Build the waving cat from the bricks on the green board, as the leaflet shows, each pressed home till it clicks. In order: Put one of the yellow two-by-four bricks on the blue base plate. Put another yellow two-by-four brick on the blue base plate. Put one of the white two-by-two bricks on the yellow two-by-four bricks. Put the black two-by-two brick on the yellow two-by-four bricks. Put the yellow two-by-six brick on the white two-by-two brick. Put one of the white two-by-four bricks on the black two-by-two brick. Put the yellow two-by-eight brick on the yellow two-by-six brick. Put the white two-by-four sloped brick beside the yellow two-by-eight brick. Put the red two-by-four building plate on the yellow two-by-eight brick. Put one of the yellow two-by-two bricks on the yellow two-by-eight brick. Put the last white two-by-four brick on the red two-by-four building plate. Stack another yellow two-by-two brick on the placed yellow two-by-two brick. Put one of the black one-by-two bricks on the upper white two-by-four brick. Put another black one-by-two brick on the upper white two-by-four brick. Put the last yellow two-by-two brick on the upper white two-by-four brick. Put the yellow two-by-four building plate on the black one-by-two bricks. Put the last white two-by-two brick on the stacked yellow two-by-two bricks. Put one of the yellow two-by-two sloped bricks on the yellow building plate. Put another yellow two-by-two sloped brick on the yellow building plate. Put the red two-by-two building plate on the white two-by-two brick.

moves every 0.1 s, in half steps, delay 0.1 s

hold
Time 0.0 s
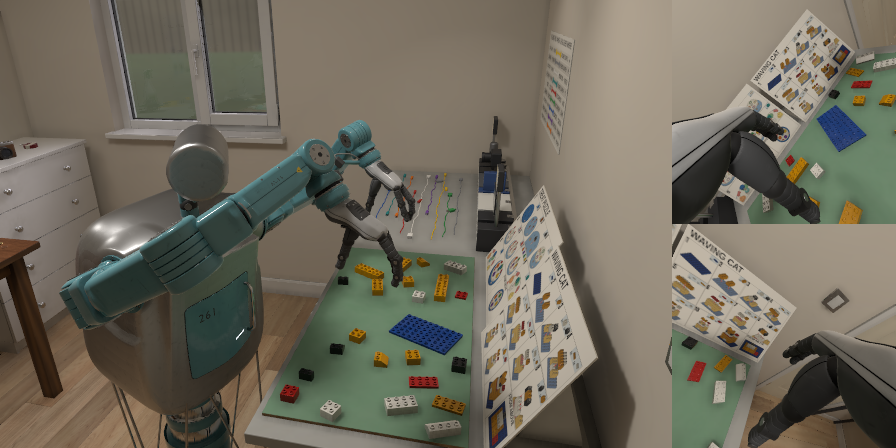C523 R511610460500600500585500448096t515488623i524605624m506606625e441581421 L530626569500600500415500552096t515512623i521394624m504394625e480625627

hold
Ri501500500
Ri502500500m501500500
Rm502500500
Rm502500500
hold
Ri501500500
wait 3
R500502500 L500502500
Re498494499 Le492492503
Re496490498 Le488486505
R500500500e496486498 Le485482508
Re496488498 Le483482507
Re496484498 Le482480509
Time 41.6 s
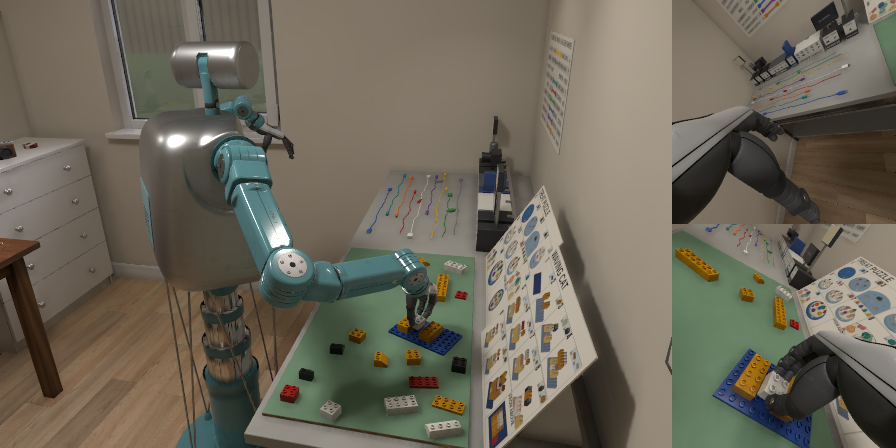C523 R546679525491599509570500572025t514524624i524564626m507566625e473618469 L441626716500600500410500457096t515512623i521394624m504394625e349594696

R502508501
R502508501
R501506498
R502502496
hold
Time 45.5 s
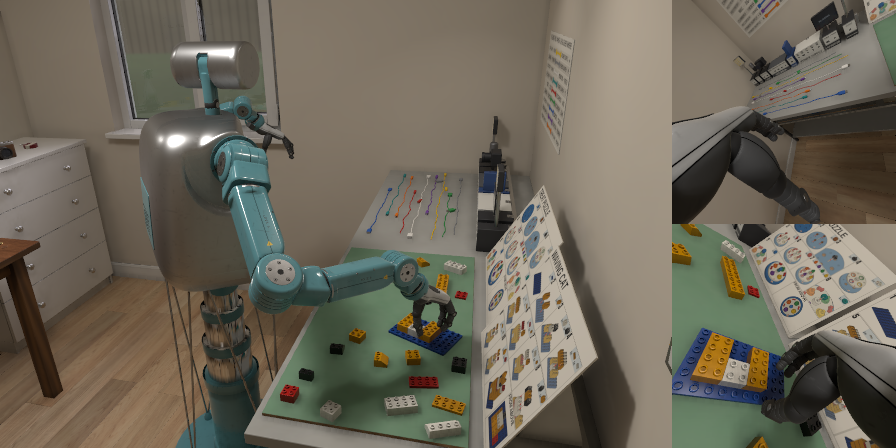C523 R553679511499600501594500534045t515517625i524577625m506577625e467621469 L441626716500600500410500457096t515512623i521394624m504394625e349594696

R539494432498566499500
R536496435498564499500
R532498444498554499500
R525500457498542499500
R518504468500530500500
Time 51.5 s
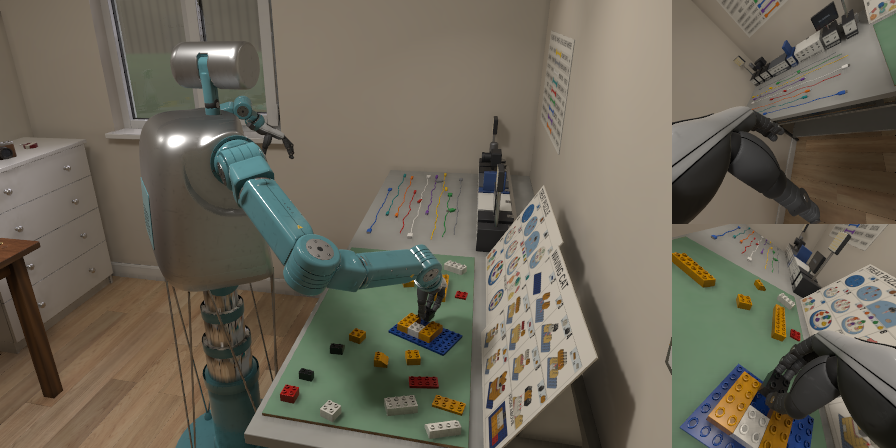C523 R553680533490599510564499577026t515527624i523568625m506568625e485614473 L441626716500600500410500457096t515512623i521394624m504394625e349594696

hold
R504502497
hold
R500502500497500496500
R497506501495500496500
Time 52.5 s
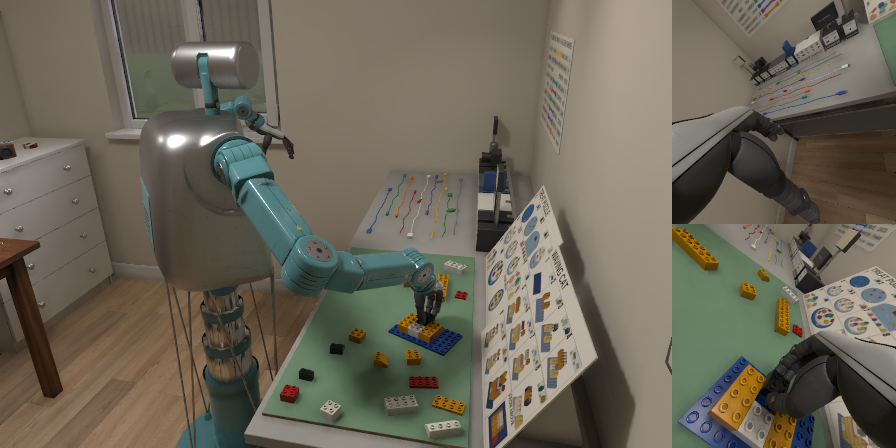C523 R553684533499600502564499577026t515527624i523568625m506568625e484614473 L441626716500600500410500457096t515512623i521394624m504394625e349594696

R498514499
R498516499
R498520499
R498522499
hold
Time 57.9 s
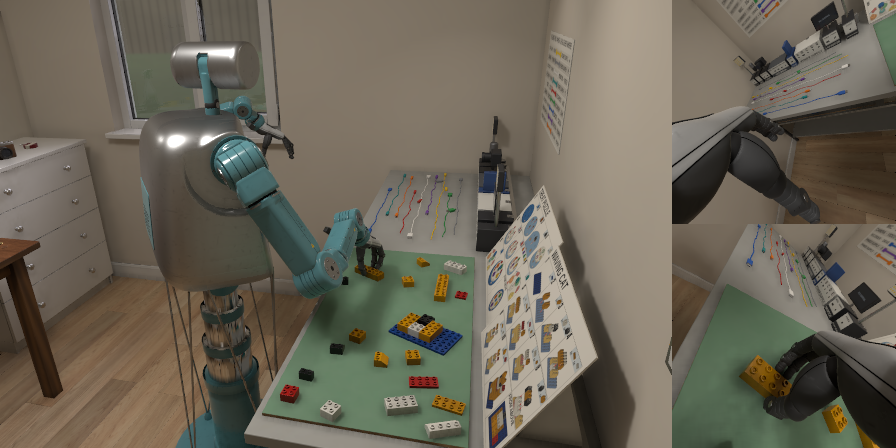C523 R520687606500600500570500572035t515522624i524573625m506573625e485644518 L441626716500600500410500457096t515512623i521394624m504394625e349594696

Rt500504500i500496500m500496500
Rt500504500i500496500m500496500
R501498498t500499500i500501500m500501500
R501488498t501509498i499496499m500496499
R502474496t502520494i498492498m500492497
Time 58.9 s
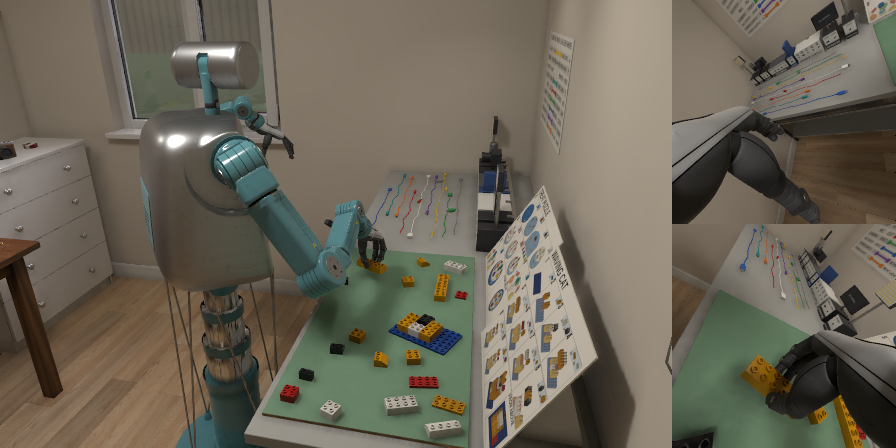C523 R522677600500600500570500572026t515527624i524568625m506568625e487641513 L441626716500600500410500457096t515512623i521394624m504394625e349594696

R523464425500498500500t502525491e515462427
R529464408
R530468397499496502500
R530472397
R528480409500498500500
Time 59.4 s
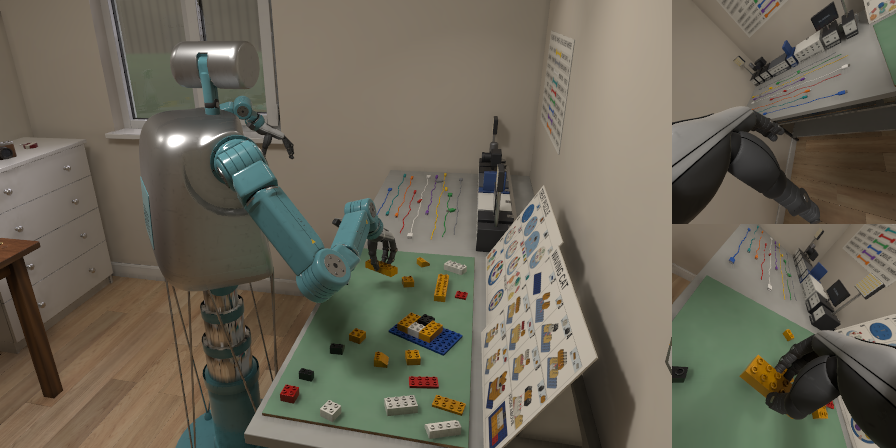C523 R528670579500600500568500573025t515527624i524568625m506568625e489632495 L441626716500600500410500457096t515512623i521394624m504394625e349594696

R522488433
R514492453
R507496477
hold
hold
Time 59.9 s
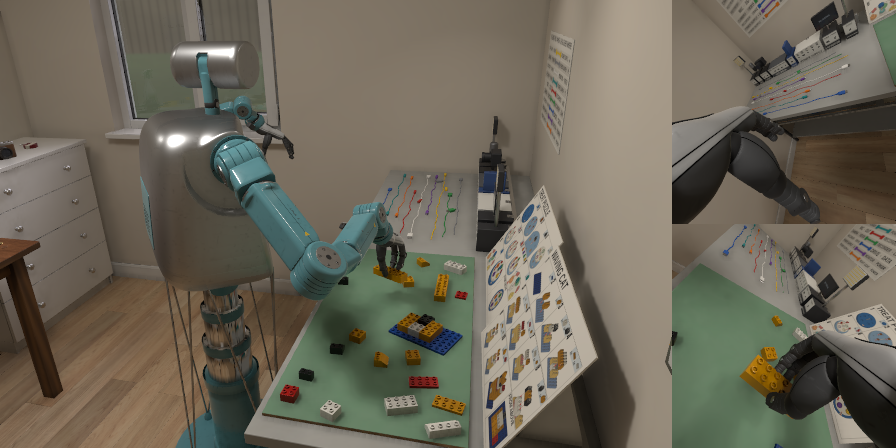C523 R532667566500600500568500573025t515527624i524568625m506568625e488621481 L441626716500600500410500457096t515512623i521394624m504394625e349594696

hold
R502504496500498500500
R504510482e490496488
R509518464500498500500e479496479
R511524445500496500500e470492470
R516528430500496500500e464488465
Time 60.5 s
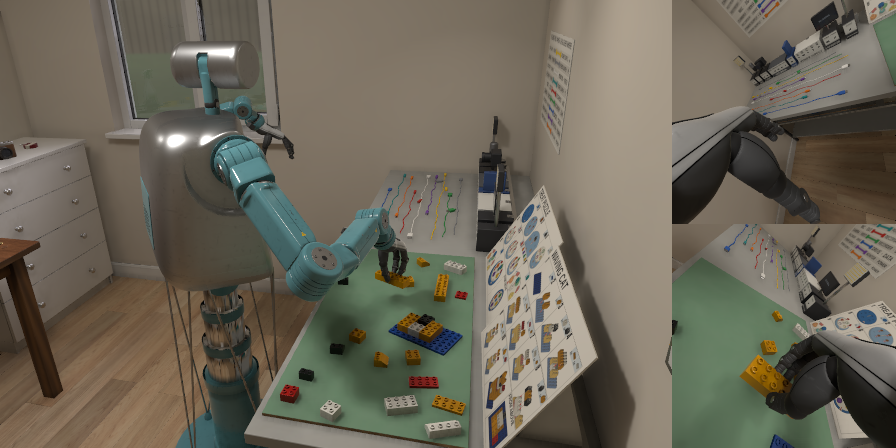C523 R534670560500600500566500575025t515527624i524568625m506568625e484620477 L441626716500600500410500457096t515512623i521394624m504394625e349594696

R521528415500496500500e461482461
R526526401e462476459
R531518391e466470461
R535508392e474468467
R535500406e483470476
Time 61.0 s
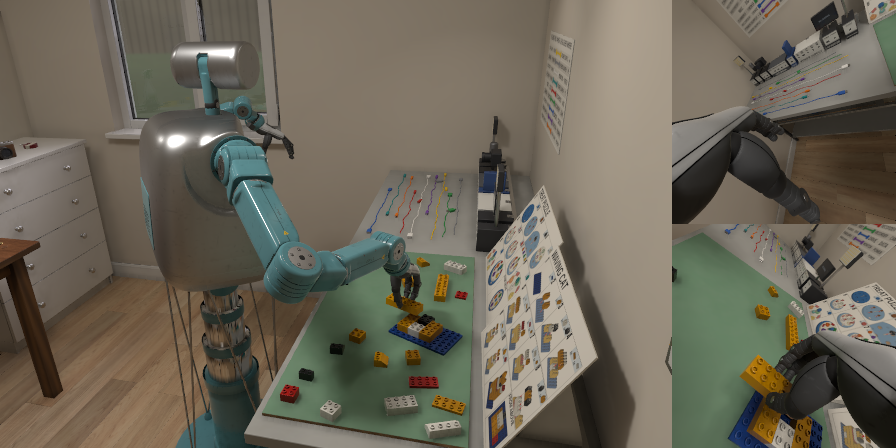C523 R540676537500600500565500576025t515527624i524568625m506568625e476615469 L441626716500600500410500457096t515512623i521394624m504394625e349594696

R529496432e492478485
R517496460498500499500
R509498482
hold
hold
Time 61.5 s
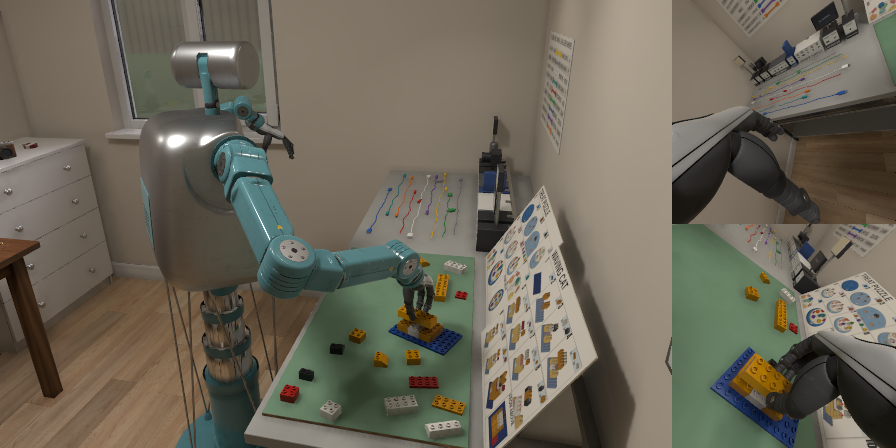C523 R545675524500600500565500576025t515527624i524568625m506568625e474610465 L441626716500600500410500457096t515512623i521394624m504394625e349594696

hold
R499512502502500501500
R496524503503500499500
R496522503503500499500
R499512502
R502506501
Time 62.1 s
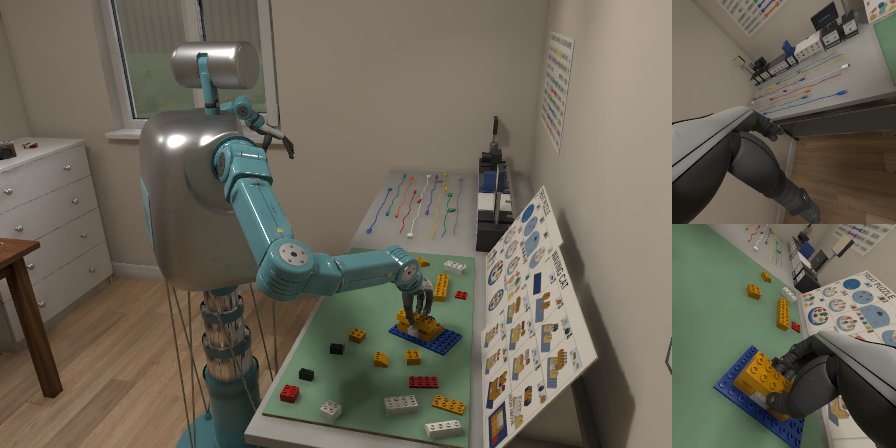C523 R545678524500600501565499576025t515527624i524568625m506568625e473612466 L441626716500600500410500457096t515512623i521394624m504394625e349594696

R500506500
R500506500
R500506500
R500508500
R500514500
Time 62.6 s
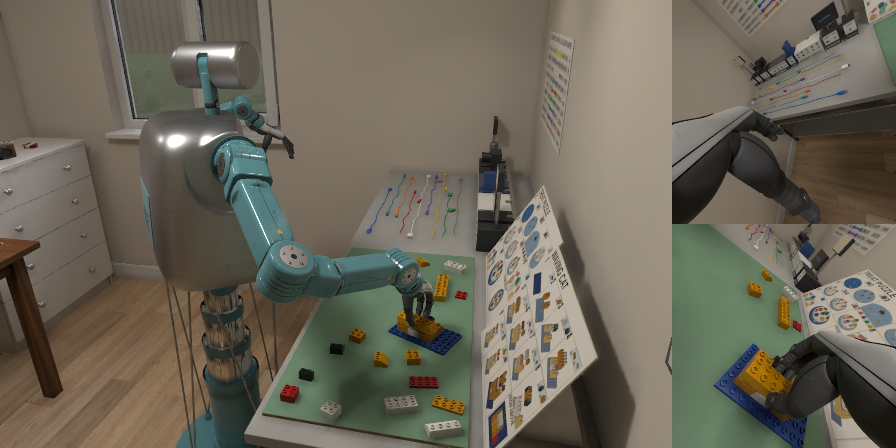C523 R545680524500600501565499576025t515527624i524568625m506568625e473614466 L441626716500600500410500457096t515512623i521394624m504394625e349594696

R498522499
R498528499
R498530499
R497526496
R497516496
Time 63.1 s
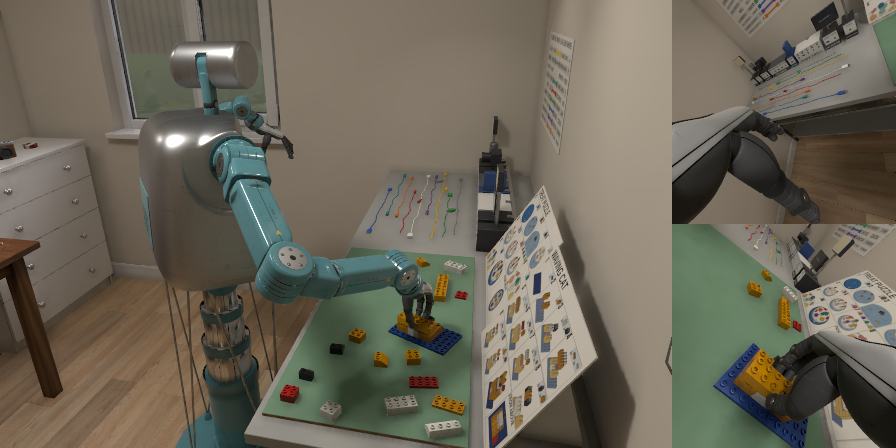C523 R545681525502600502565498576025t515525624i524566624m506566624e473615467 L440626716501600500410500457096t515512623i521394624m504394625e349594696

R497508496
R496506498
hold
hold
R499504497t502521494i499491498m500491497
R499500497t501507498i499497499m500497499
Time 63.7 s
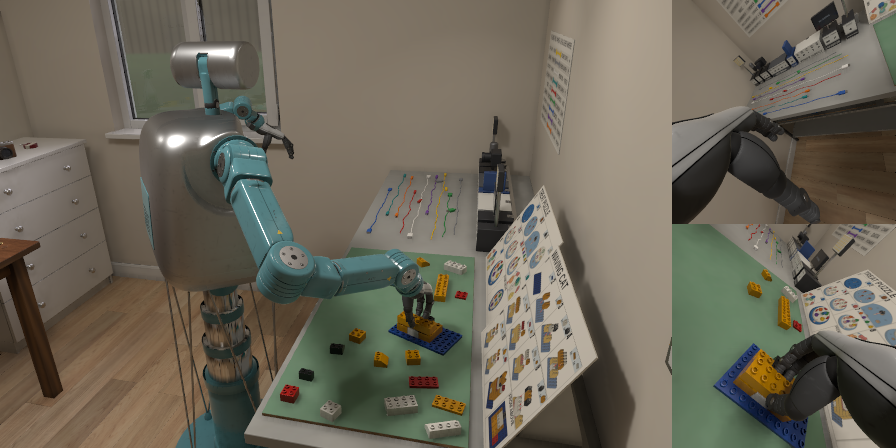C523 R545680525501600502565498576026t515526624i524566625m506567624e473614466 L441626716500600500410500457096t515512623i521394624m504394625e349594696

Rt500499500i500501500m500501500
R498498499t500498500i500501500
R498484499t500498500i500501500m500501500
R498470499t500498500i500502500m500502500
R493470492t500496500i500504500m500505500
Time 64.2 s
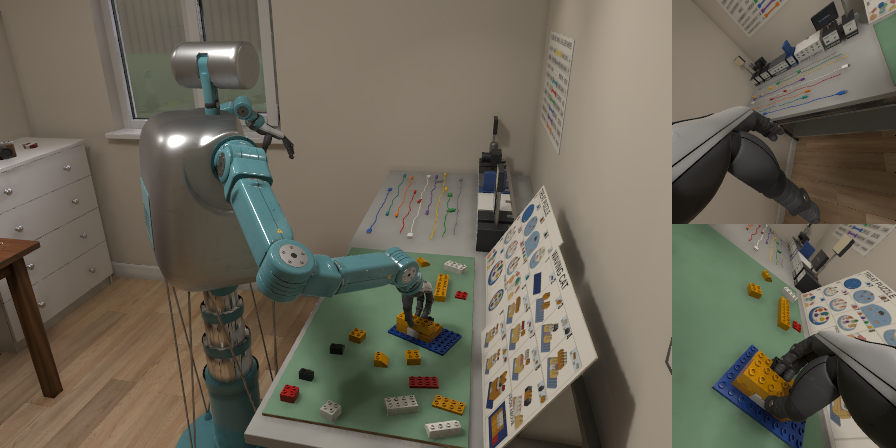C523 R545678524501600501565499576030t515523624i524569625m506569624e473613466 L441626716500600500410500457096t515512623i521394624m504394625e349594696

R486482482499500502500i500505500
R481492475497500501500m500504501
R477500473497500501500
R485512481t501499501i500501501
R495520493
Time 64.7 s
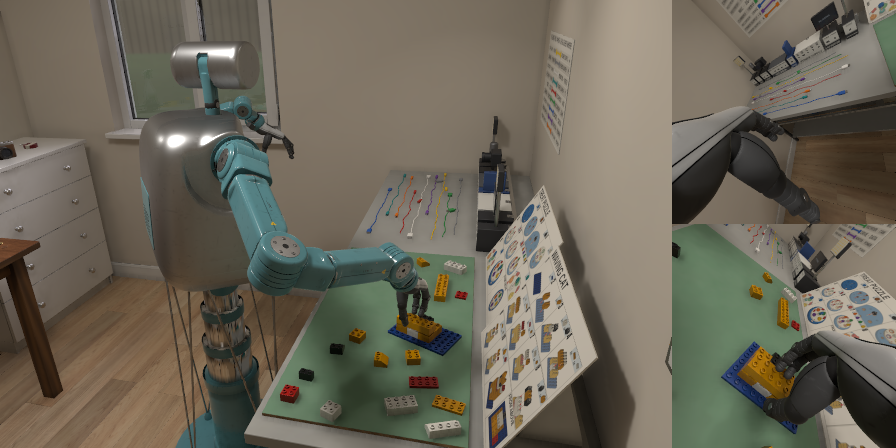C523 R540675519500600500565500576039t514519624i524574625m506574625e470607462 L441626716500600500410500457096t515512623i521394624m504394625e349594696

R500524500
R500528500i500501500
R497538496m501503501
R495546496i500505500
Ri500506501m501505502
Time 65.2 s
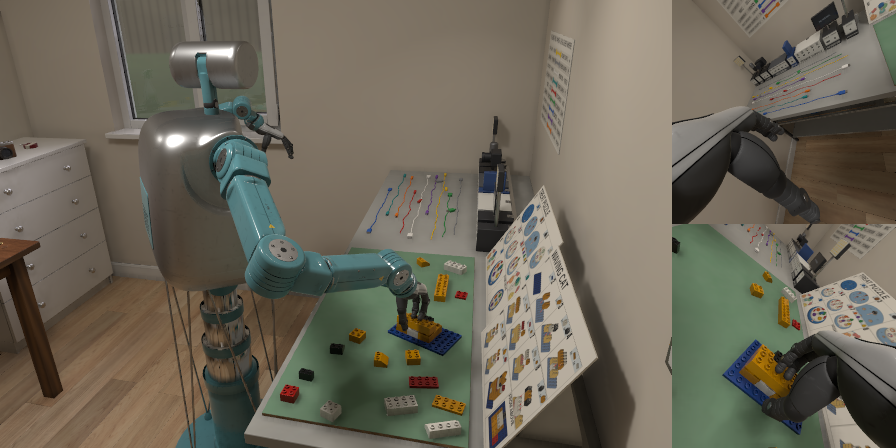C523 R541678520502600502565497576037t515519625i524570624m506571623e469609463 L440626716501600500410500457096t515512623i521394624m504394625e349594696

R493540492494500508500i500508502m501507503
R505504498499500502500t500501500
Ri500510503m501508504
Ri500509502m501508503
Ri500510502m500508503
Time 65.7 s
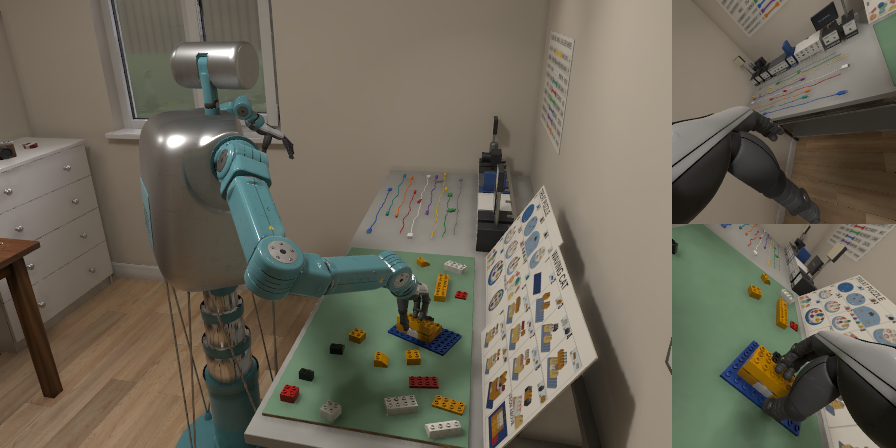C523 R542677520504600504565495576037t515519625i524570625m507572625e468609462 L441626716500600500410500457096t515512623i521394624m504394625e349594696

Ri500511502
Ri500511501
Rm500507502
Rt500502500i501510500m500506502
R502504501t500499500i501512500m500508502
R500494500t500499500
